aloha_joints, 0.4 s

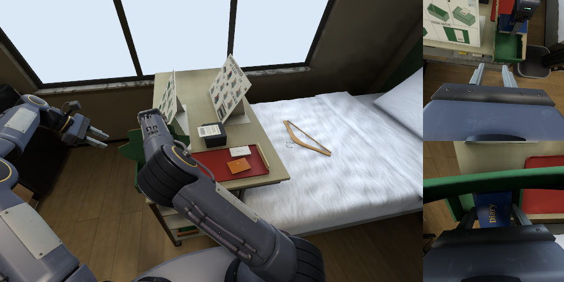R joints -56 75 -56 61 38 73 10, 536 87 121, -1 0 -100, 3 -100 0, 77. L joints 23 48 13 46 8 90 -103, 601 301 220, 2 -61 -79, -100 -3 0, 40. Torso joints 534. Base. Head -12 47. Camera 52 -14 728, 67 -14 -73, -21 -98 0
[0.403, 0.840, 0.224, 0.806, 0.133, 1.563, -1.796, 0.36, -0.976, 1.313, -0.977, 1.063, 0.658, 1.272, 0.178, 0.70, 0.534, 0.000, 0.000, 0.000, -0.210, 0.820]

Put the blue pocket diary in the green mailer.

[0.403, 0.840, 0.224, 0.806, 0.133, 1.564, -1.796, 0.36, -0.941, 1.457, -0.936, 0.999, 0.717, 1.182, 0.212, 0.67, 0.534, 0.000, 0.000, 0.000, -0.211, 0.820]
